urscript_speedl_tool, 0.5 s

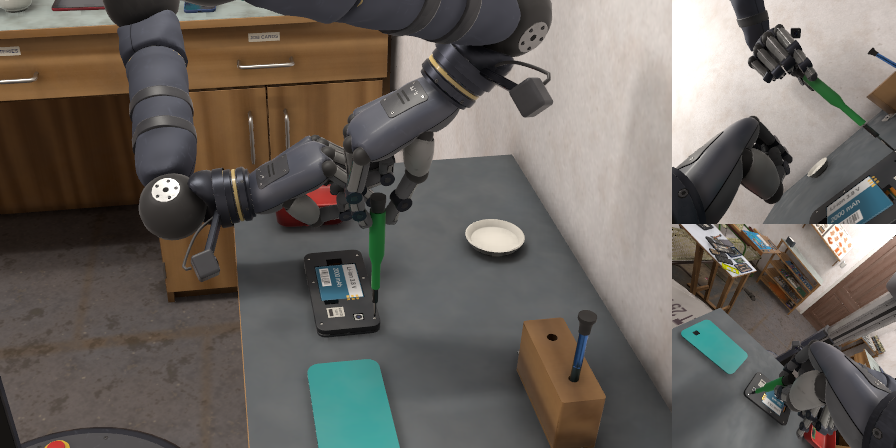R 41 468 717, -7 100 5, -97 -5 -25, 1, tips 14 38 124, 15 62 125, 7 45 62, -10 43 56, -21 40 52. L 38 528 832, 85 49 20, -51 86 5, 0, tips 21 -44 81, 17 -48 124, 6 -44 74, -10 -40 66, -23 -38 60. Base. Camera 1489, 0 56 83, 100 1 0

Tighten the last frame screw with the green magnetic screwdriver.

speedl(in_tool([0.001, 0.001, 0.005, 0.00, 0.00, 0.00]), a=5) # right
rq_move(255) # right
set_thumb([0.000, 0.000, 0.000]) # right
set_index([0.000, 0.000, 0.000]) # right
set_middle([0.000, 0.000, 0.000]) # right
set_ring([0.000, 0.000, 0.000]) # right
set_little([0.000, 0.000, 0.000]) # right
speedl(in_tool([0.000, 0.000, 0.000, 0.00, 0.00, 0.00]), a=5) # left
rq_move(255) # left
set_thumb([0.000, 0.000, 0.000]) # left
set_index([0.000, 0.000, 0.000]) # left
set_middle([0.000, 0.000, 0.000]) # left
set_ring([0.000, 0.000, 0.000]) # left
set_little([0.000, 0.000, 0.000]) # left
set_base([0.000, 0.000, 0.000])
